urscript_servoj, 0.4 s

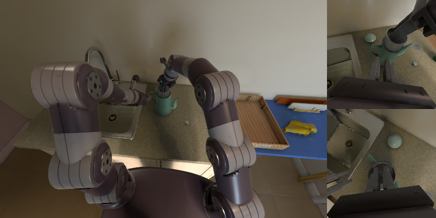R joints -25 43 -5 75 13 44 151, 579 90 203, 29 31 -91, 72 -69 0, 14. L joints 10 4 24 119 108 28 43, 500 167 190, 67 -34 -66, -45 -89 0, 16. Torso joints 752. Base. Camera 19 12 711, 61 8 -79, 13 -99 0
servoj([-0.4342, 0.7557, -0.0829, 1.3099, 0.2290, 0.7595, 2.6395]) # right
rq_move(218) # right
servoj([0.1795, 0.0733, 0.4179, 2.0773, 1.8823, 0.4965, 0.7540]) # left
rq_move(212) # left
set_torso([0.752])
set_base([0.000, 0.000, 0.0000])

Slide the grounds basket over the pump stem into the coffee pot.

servoj([-0.4342, 0.7602, -0.0634, 1.3300, 0.2417, 0.7143, 2.6227]) # right
rq_move(255) # right
servoj([0.1795, 0.0745, 0.4173, 2.0766, 1.8812, 0.4967, 0.7551]) # left
set_base([0.000, 0.000, 0.0001])
